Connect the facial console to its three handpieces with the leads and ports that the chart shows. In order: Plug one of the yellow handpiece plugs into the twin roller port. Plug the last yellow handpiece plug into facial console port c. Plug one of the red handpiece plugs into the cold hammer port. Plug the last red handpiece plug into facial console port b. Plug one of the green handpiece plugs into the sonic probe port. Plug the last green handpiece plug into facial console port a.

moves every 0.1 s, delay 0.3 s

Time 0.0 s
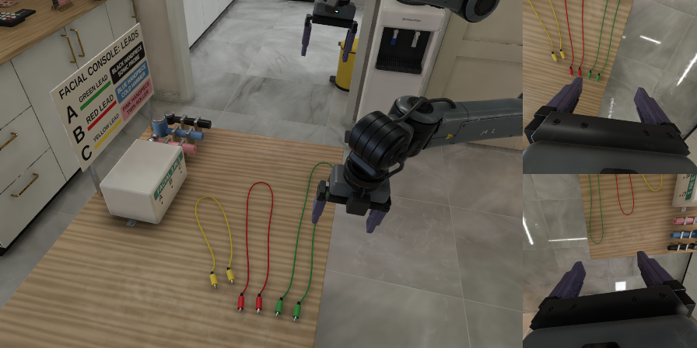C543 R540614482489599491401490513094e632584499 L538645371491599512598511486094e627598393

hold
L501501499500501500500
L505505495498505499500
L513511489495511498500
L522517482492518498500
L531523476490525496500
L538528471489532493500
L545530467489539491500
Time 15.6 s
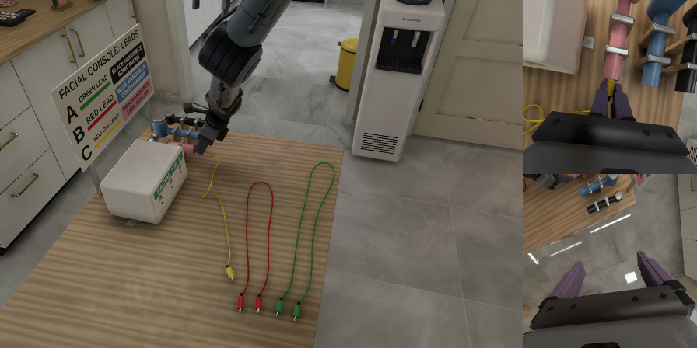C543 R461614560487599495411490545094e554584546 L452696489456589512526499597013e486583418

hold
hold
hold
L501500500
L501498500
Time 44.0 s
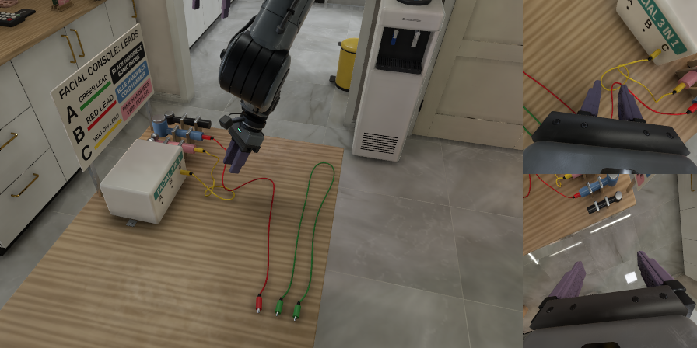C543 R461614560487599495411490545094e554584545 L480681447460589478452500588033e498575388

L514505449499481500500
L513505449500481500500
L513505449500482500500
L513505449500482500500
L513504452500481500500
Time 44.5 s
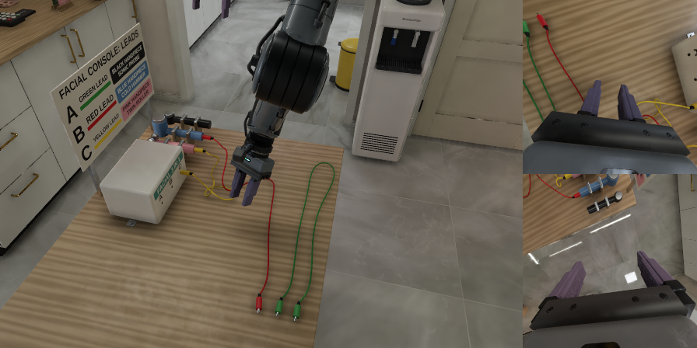C543 R461614560487599495411490545094e554584545 L486683421469589466426500568033e511569375

L512504456500481500500
L510504464500482499500
L508504472500482499500
L507508473500485500500
L508514466499490500500
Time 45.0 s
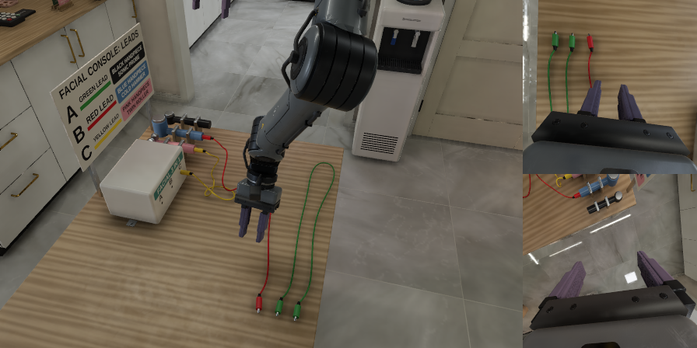C543 R461614560487599495411490545094e554584545 L494686391484589457406500534033e524563367

L506516467499493500500
L503516478500494500500
L501512490
L500505497500499500500
hold
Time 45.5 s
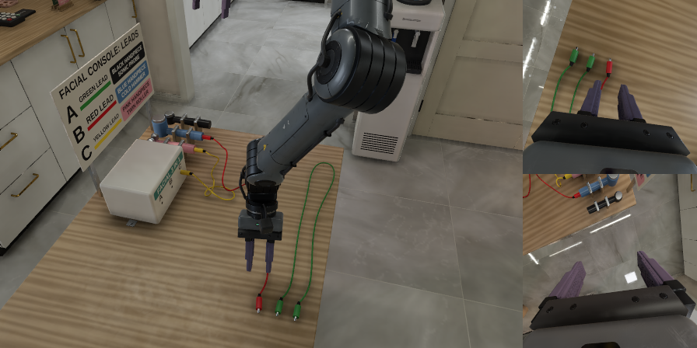C543 R461614559487599495411490545094e554584545 L498692374496589455400501509033e531565367

hold
hold
L500503497
L499507493500499500500
L499512489
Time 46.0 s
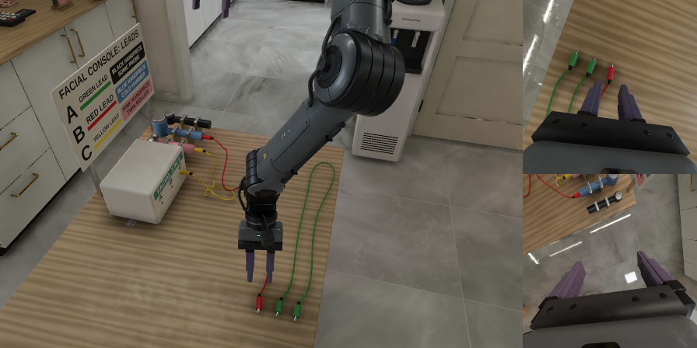C543 R461614560487599495411490545094e554584545 L499695371498589455400501506033e531567368

L499515487
L500517488
L499517491500499501500
L500514494
L500509496
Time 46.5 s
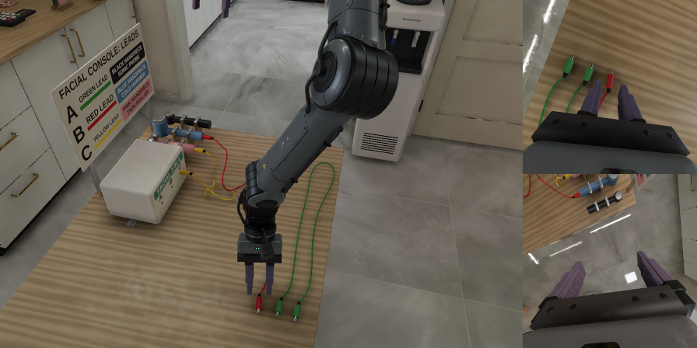C543 R461614560487599495411490545094e554584545 L498701366498589455400501505033e531569370

L500505498
hold
hold
L500500500500500500468
hold
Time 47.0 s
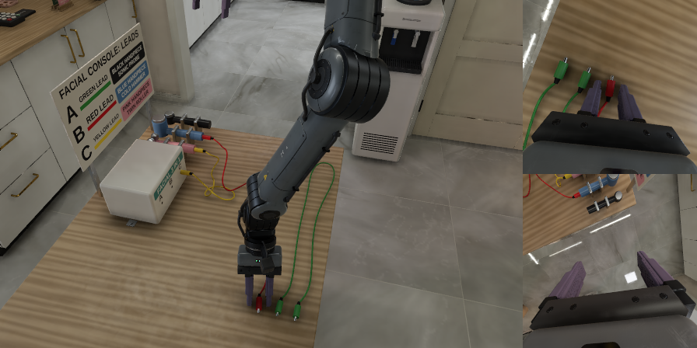C543 R461614560487599495411490545094e554584545 L498706363498589455400500504033e530574374

hold
hold
hold
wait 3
L499498501
L499491501500501500500
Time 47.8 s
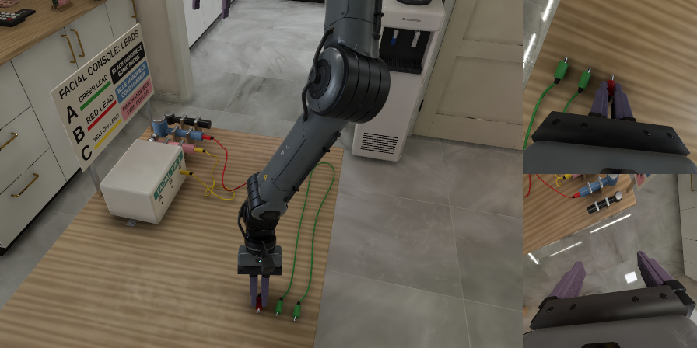C543 R461614560487599495411490545094e554584545 L498706363498589455400500504013e530574374

L499482503500503500500
L498472508500504500500
L496465514500505500500
L491468520500508500500
L489476524500511499500e494487492
L489486522500514499500
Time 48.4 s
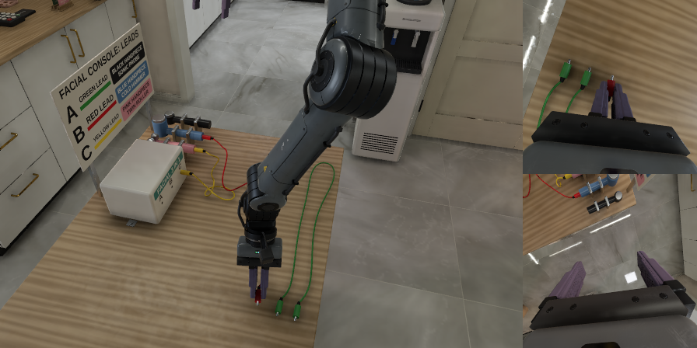C543 R461614560487599495411490545094e554584545 L498698365496589455400500508013e530567369

L491494517500517500500
L490497517500519500500
L488498521500519500500
L486499525500518500500
L486500528501518500500
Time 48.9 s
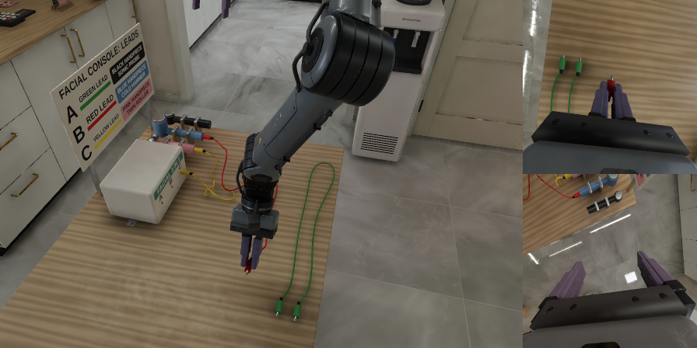C543 R461614560487599495411490545094e554584546 L493687376486589457405500531013e525559364

L485501529501519501500
L485501529500519501500
L485501530500519500500
L485500530500518500500
L485500530500518500500
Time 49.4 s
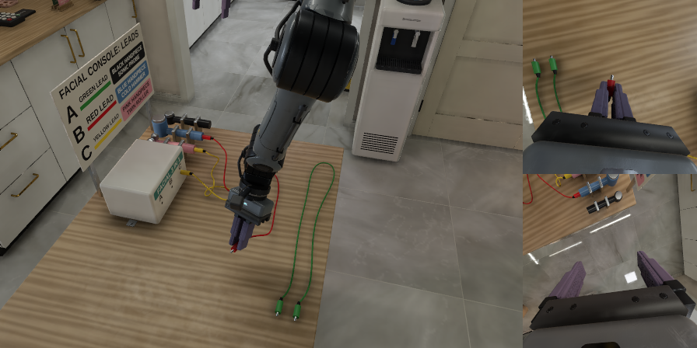C543 R461614560487599495411490545094e554584546 L485687390472589465422500563013e515559366

L486501530500519500500
L486501530500519500500
L486501530501518500500
L485500530501518500500
L486500529500519500500
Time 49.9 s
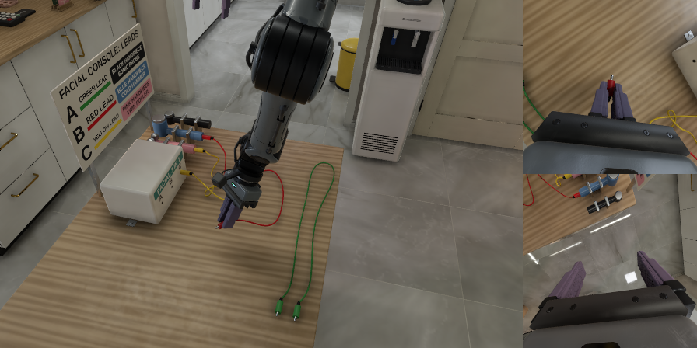C543 R461614560487599495411490545094e554584546 L477687407461589477450500586013e509563371

L487501529500519500500
L488501527500518500500
L490501522500518500500
L491502518500518500500
L490502517501518500500
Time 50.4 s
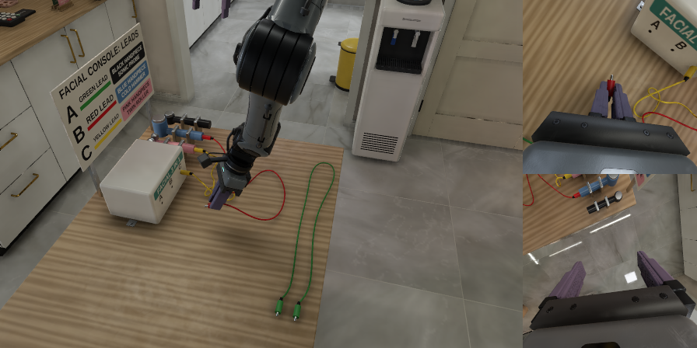C543 R461614560487599495411490545094e554584546 L469687424455589492484500599013e504566375

L488504519501516500500
L481510523500511500500
L475515526500507500500
L478515519500505500500
L485512509500503499500
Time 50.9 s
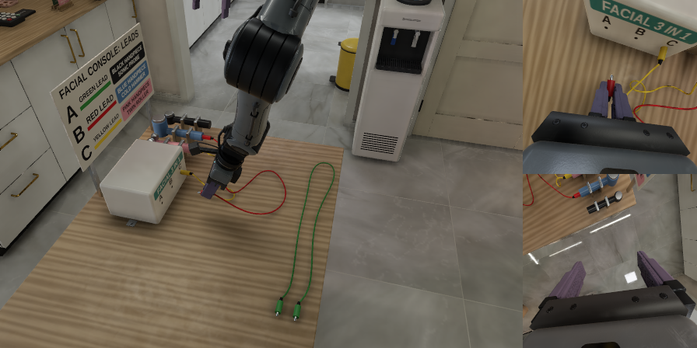C543 R461614559487599495411490545094e554584546 L463689435455589508517500599013e500567379

L493507503
hold
hold
hold
L493500501
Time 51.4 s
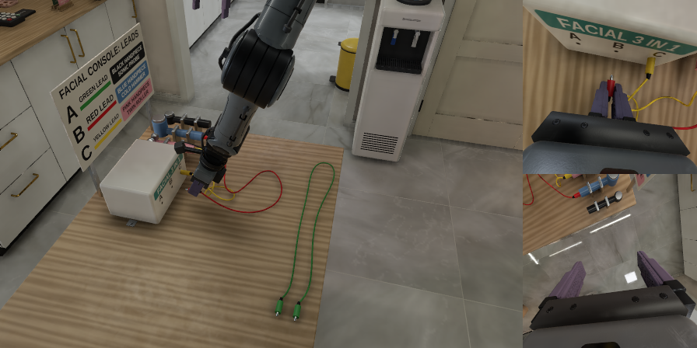C543 R461614560487599495411490545094e554584546 L453696443456589512526500597013e498574387

L486500503
L483499505
L485499504500501500500
L488500503
L490500502
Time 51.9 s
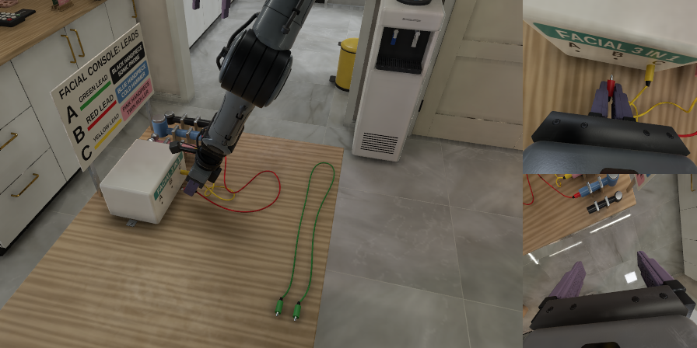C543 R461614560487599495411490545094e554584546 L449696444456589512525500597013e497574388

L491500502
L492499502
L492499502
L491499502
L490499502
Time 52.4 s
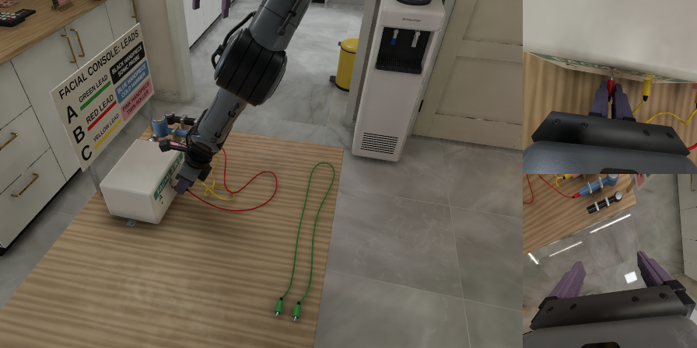C543 R461614560487599495411490545094e554584546 L443696446457589512526500596013e495575390

L489499502
L487498502
L486498503500499502500
hold
hold
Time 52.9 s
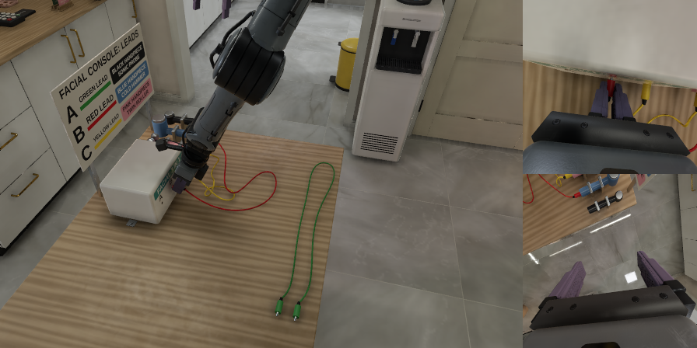C543 R462615559487599495411490545094e554584545 L441696446458590512527500596013e494575391

hold
L493498501
L496499500
L500499499
L502499499
L503499499
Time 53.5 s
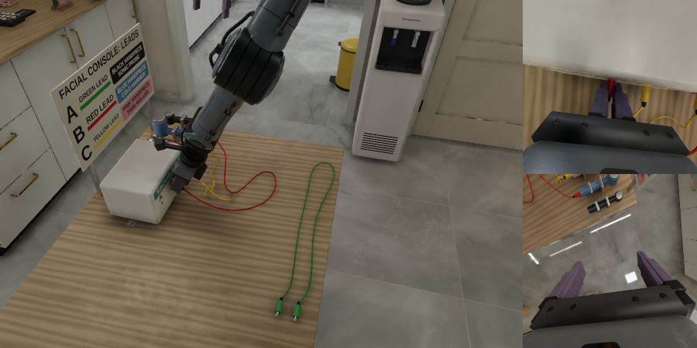C543 R462615559487599495411490545094e554584545 L441696446457590511526500596013e494575392

hold
hold
L503499499500500500519
hold
hold
hold
